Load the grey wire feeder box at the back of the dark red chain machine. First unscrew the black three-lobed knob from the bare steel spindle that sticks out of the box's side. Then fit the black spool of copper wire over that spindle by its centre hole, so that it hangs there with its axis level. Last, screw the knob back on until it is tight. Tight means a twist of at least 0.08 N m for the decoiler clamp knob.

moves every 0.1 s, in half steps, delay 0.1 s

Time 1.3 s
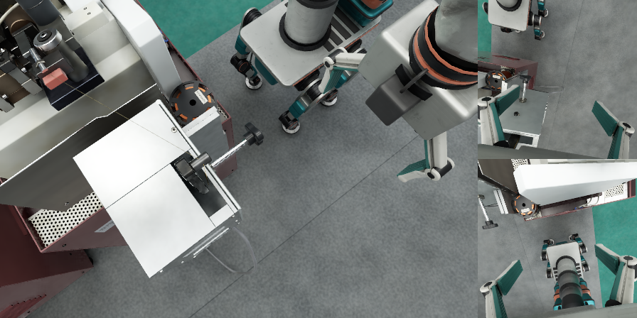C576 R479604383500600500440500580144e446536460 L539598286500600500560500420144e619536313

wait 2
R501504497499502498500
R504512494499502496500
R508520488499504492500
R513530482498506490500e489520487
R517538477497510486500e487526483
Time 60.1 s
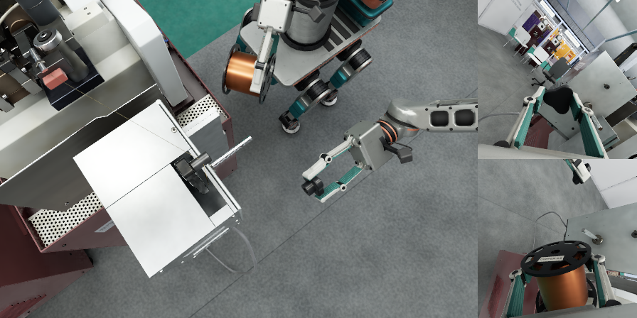C576 R510666340481568429477427436088e450623430 L540670278420500440451443566054e644605303

R523490481507450508500e476466509
R522490479507450506500e478466508
R522492479506450504500e481466507
R522492479506450504500e484464504
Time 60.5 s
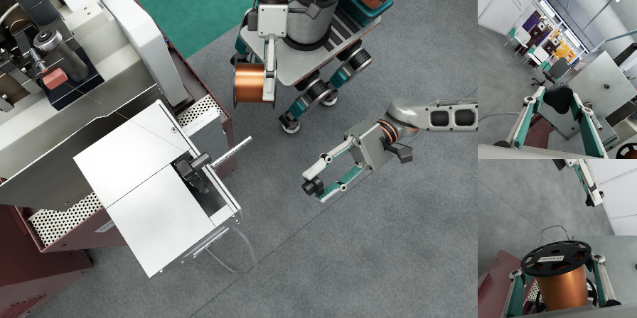C576 R513666336500572430499430428088e446618432 L540670278420500440451443566054e644605303

R523490481504450505500e489464500
R523490481504450505500e494464496
R523490481504450505500e500464489
R520490480504452505500e505468485
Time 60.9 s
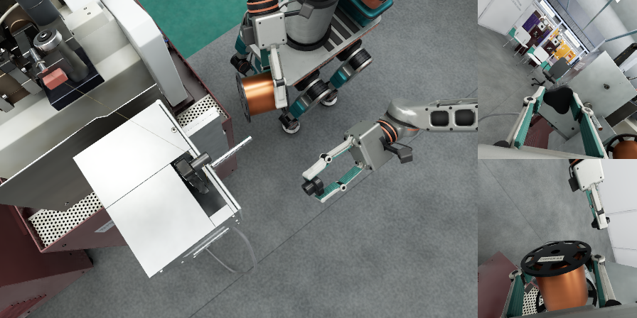C576 R517666332520574436521433429088e444613433 L540670278420500440451443566054e644605303

R519490478501454504500e512474481
R516492475501460504500e518484479
R512492470501468502500e523494476
R508498465499480503500e527500475
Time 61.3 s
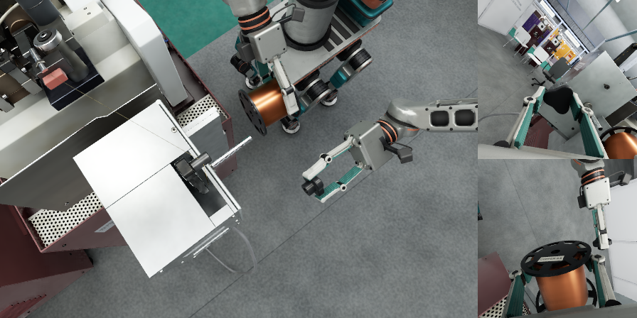C576 R521667328535576446540436435088e445609430 L540670278420500440451443566054e644604303

R503502463497488503500e529508474
R501504463e528506477
R498504467e525506480
R497500475e516500486
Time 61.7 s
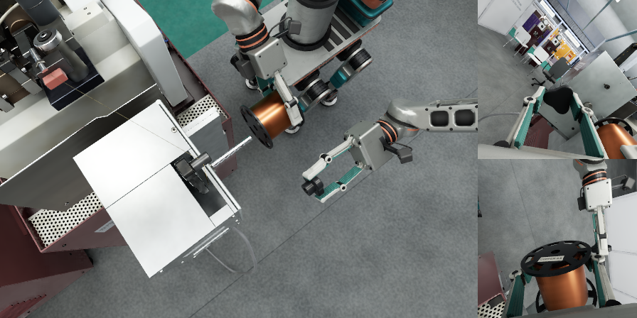C576 R522669321539577450545436438088e450611426 L540670278420500440451443566054e644605303

R497496482e512498487
Re504496494
hold
hold
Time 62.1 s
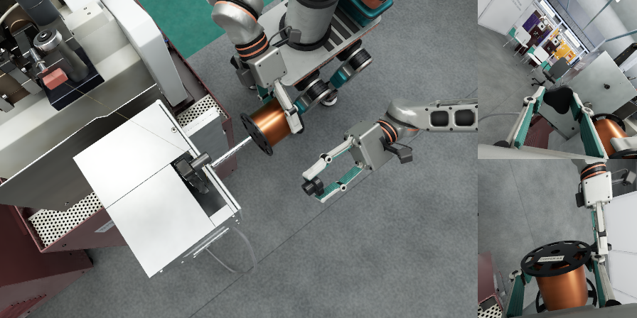C576 R522670318539577449545436438088e453612424 L540670278420500440451443566054e644605303

hold
R494492502497500503500
R492492501
R489492500495500504500
R491490499
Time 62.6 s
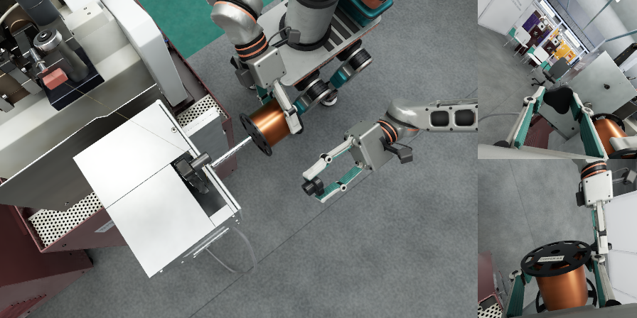C576 R521670318539577449545436438088e453613424 L540670278420500440451443566054e644604303

R493490498
R493490498
R492490496
R490490495
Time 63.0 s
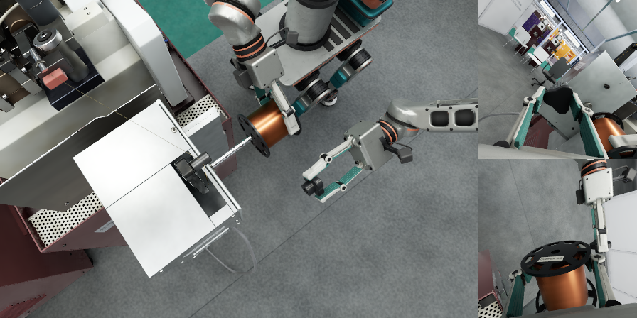C576 R520670317539576448545435439088e453613424 L540670278420500440451443566054e644604303

R490490495
R488490496498500505500
hold
R496488500
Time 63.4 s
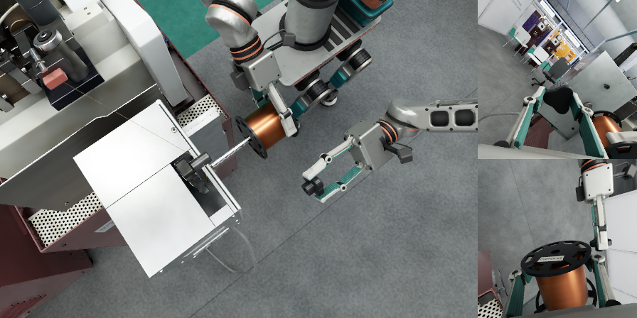C576 R518670316538577449546436438088e453613424 L540670278420500440451443566054e644604303

hold
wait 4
Re499488498
Re498474494
Re497458493
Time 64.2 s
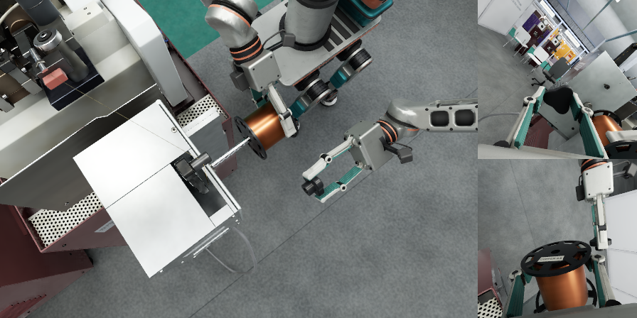C576 R518670316538577449546436438088e453613424 L540670278420500440451443566054e644604303

R496490501e495450491
R492490496e497448491
R484490491e497458493
R473490484e500486496
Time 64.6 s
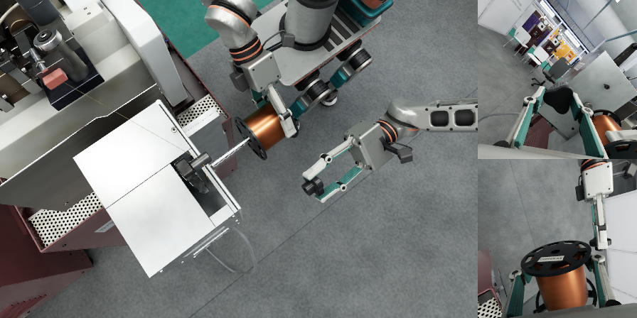C576 R518670315538577449546436439088e453608423 L540670278420500440451443566054e644604303

R464490479e504502494
R459490475e506506493
R455490472e508504493
R455490472e509504490
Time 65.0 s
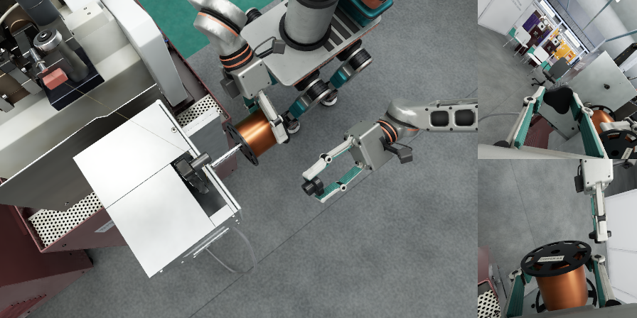C576 R512670312538577449546436438088e454609422 L540670278420500440451443566054e644604303

R455488470e511502489
R457488471e513502489
R460490474e515502488
R466490477e513500489
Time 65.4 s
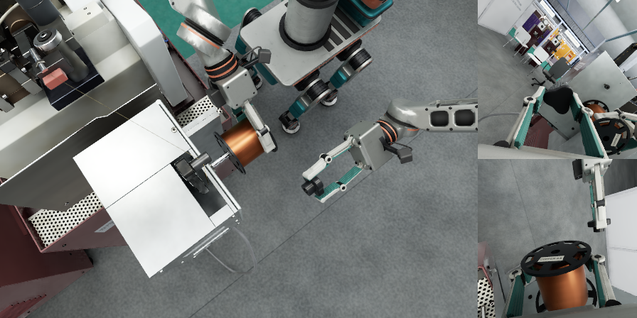C576 R505670306538577449546436438088e457610421 L539670278420500440451443566054e644604303

R470490481e511498489
R480488486e505496492
R486488492e502496493
Re497494497
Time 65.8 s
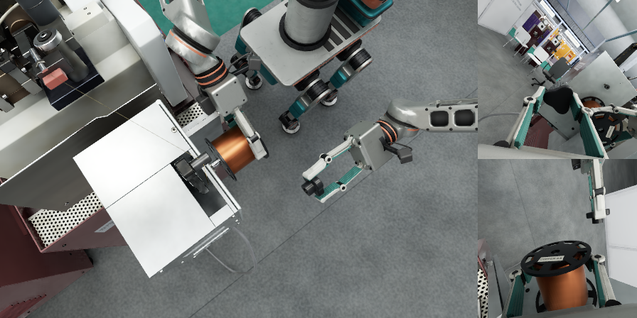C576 R501670303538577449546436438088e460611419 L540670278420500440451443566054e643604303

Re497494499
Re496494500
Re496494500
Re496494500
R499490503e493494498
Re494496500
Re496494500
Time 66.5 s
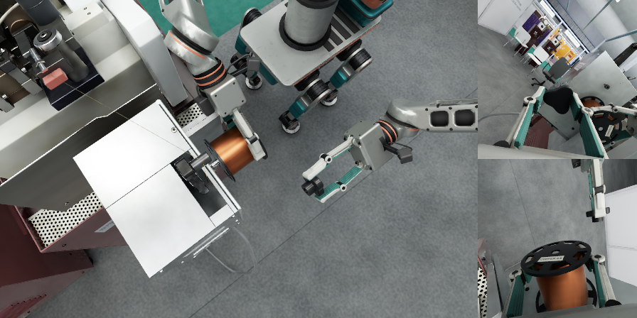C576 R500670303538577449546436438088e460611419 L540670278420500440451443566054e643604303

Re497494499
R500498500499500498540e497494499
R500500500499500498540
R500498500498500501540
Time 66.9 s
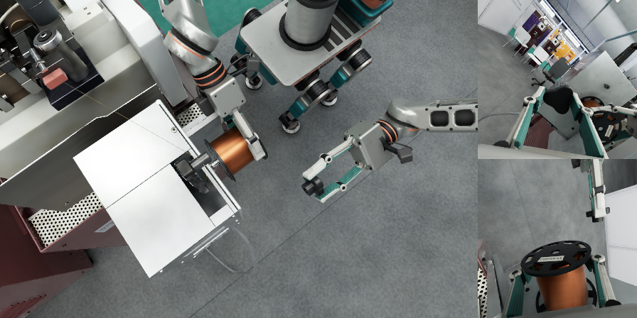C576 R500670302539577449545436438089e460612419 L540670278420500440451443566054e643604303

R499504503499500503540
R499508503501500502522
hold
hold
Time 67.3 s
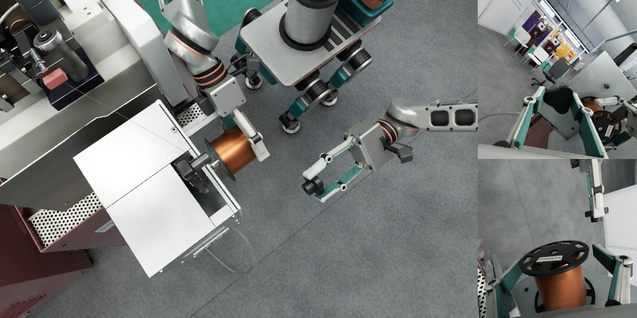C576 R500670302539576448546435439138e460611419 L540670279420500440451443566054e643605303

hold
hold
hold
hold
hold
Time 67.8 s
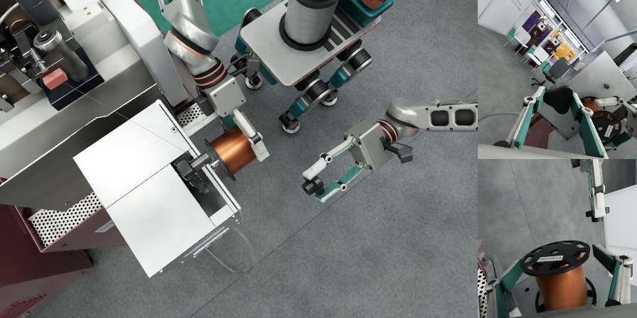C576 R500670303539577449546436438138e460611419 L540670279420500440451443566054e644605303

hold
R497500499
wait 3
R506500504
R510498509
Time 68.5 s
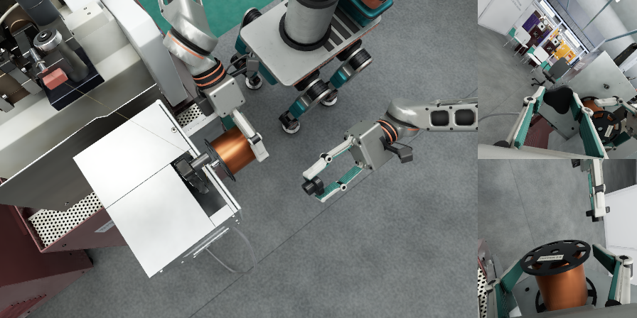C576 R500670302539577449546436438138e460611419 L540670279420500440451443566054e644605303

R515494518
R516486526
R513470542
R511452558 L499498503
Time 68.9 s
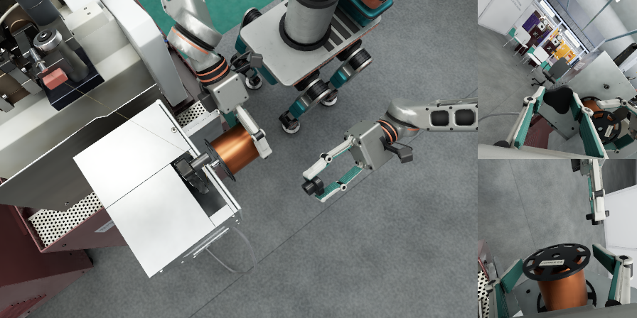C576 R502669305538577448546436438138e458610420 L540670279420500440451443566054e644605303

R498430573 L493498509
R488412583e422428559 L486498520
R480402589 L473500538
R478400589 L461500555
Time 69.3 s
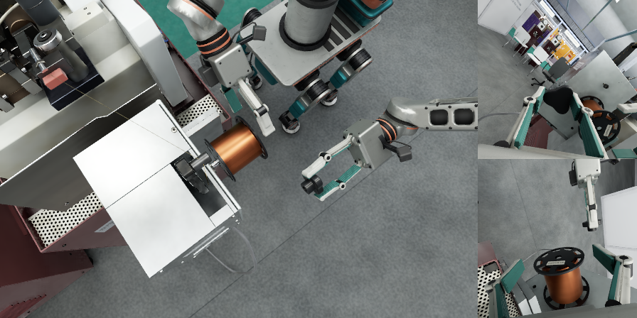C576 R503659316538576448546435439138e446602428 L539670280420500440451443566054e643605303

R480406584 L446498573
R481416575 L436498586e454558485
R486436559 L434498591
R489454540 L433498589
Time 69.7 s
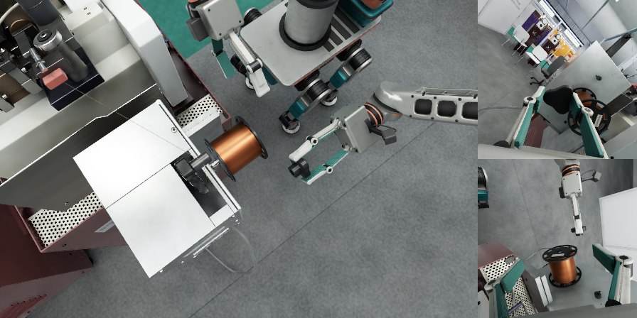C576 R499644330538576448545435439138e436590439 L531670291420500440451443566054e639612301

R495474521 L438498579
L442498567
L451498550500502500500
L456498538
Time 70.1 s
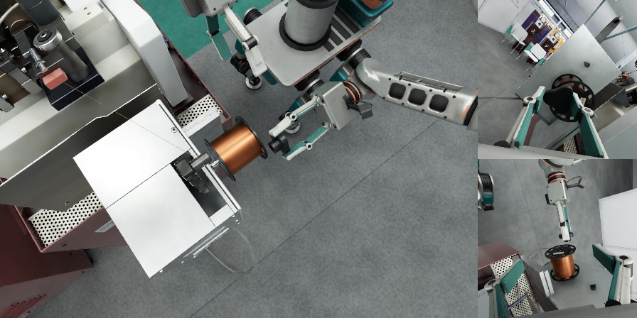C576 R498638335538577448545436438138e433587443 L520669304420500440451443566054e629624300

R500500500 L463498527
L469500520
L475500514
L482500509
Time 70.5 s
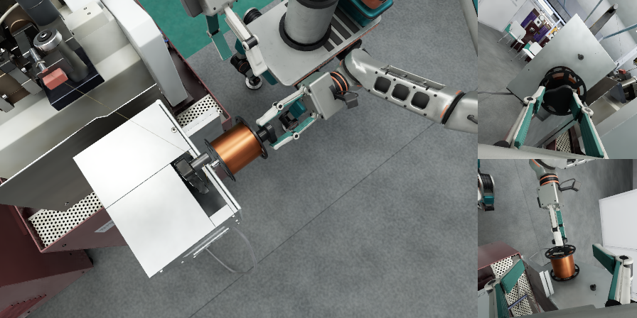C576 R498638335538577449546436438138e433587443 L514669310420500441451443566054e623630300

hold
hold
hold
L497498497479500484500
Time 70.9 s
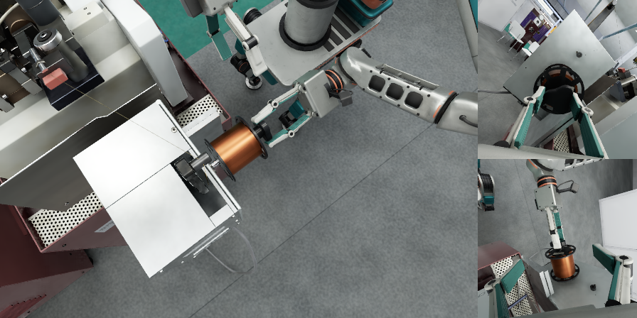C576 R498638335538577449546436438138e433587443 L511669311420500441451443566054e622632301

L494496496456500467500e492496496
L491494493432500450500
L491496493423500443500
L491496493432500449500
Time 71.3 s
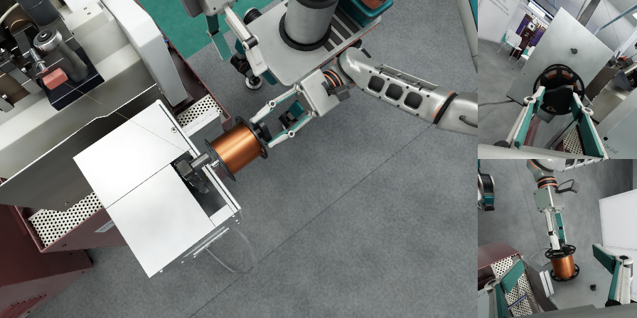C576 R498638335538577449546436438138e433587443 L511669310420500441444465575054e621631300

L492496495450500463500
L492498496483500489500
L494500496516500513500
L495502498547500536500
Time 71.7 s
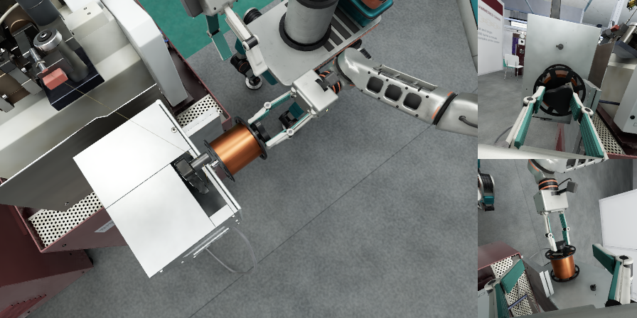C576 R498638335538577449546436438138e433587443 L510668309420500440441504580054e621631300

L494504496568500550500e495498498
L494504496580500560500
L497506497585500562500
L497506499588500563500
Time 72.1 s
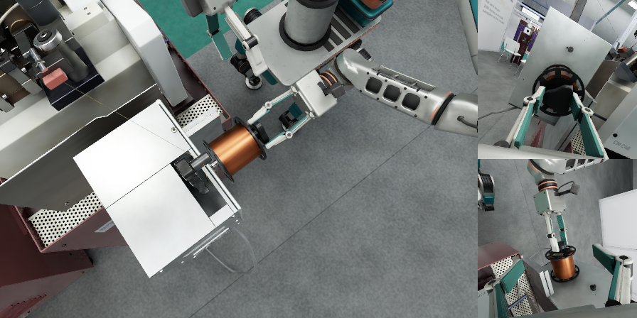C576 R498638335538577449546436438138e433587443 L509668309420500441444465575054e620632300

L497504499584500560500
L497504499571500553500e495500498
L497502499555500539500
L497502499532500524500
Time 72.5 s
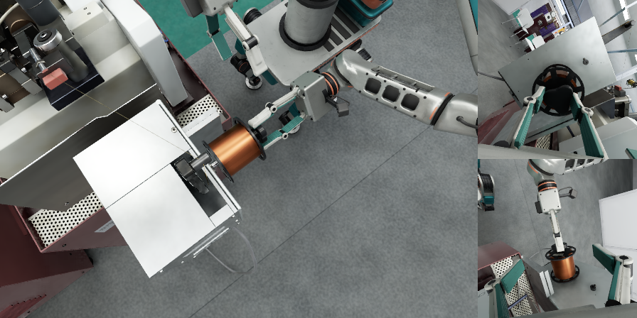C576 R498638335538577449546436438138e433587443 L509669309420500441465419547054e620632300

L497500499517500511500
hold
hold
hold
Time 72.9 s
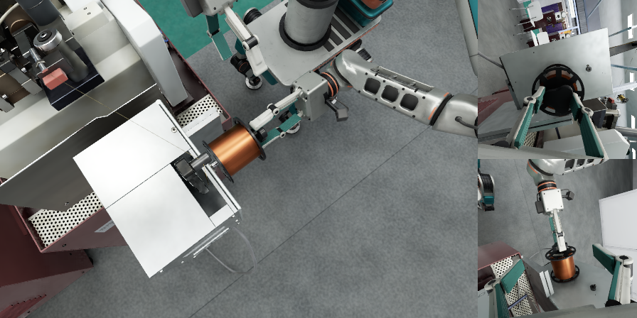C576 R498638335538577449546436438138e433587443 L509669309420500440474410535054e619632300

L497500497
L494502496
L491502493
L488502492
hold
